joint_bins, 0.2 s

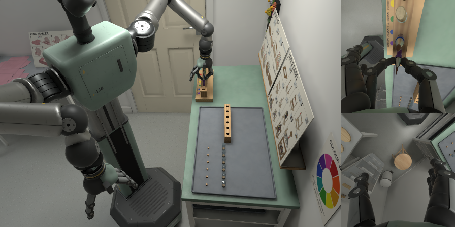R joints 138 43 -131 112 -73 29 61, 488 -275 423, 0 0 -100, 0 100 0, 126, tips 0 -75 145, 23 74 147, 0 74 147, -23 74 147. L joints 71 125 -110 114 -57 -1 -66, 98 595 161, -6 -5 -100, 79 61 -8, 7, tips 0 13 144, 23 -78 144, 0 -12 146, -23 -78 145. Torso joints 930. Base. Camera 932 -333 1114, -57 43 -70, 69 71 -12

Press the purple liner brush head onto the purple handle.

128 128 128 128 128 127 128 255 128 128 128 128 128 128 128 128 128 128 128 128 133 130 128 128 123 127 127 0 128 142 135 128 128 128 128 104 142 128 128 128 129 128 128 128
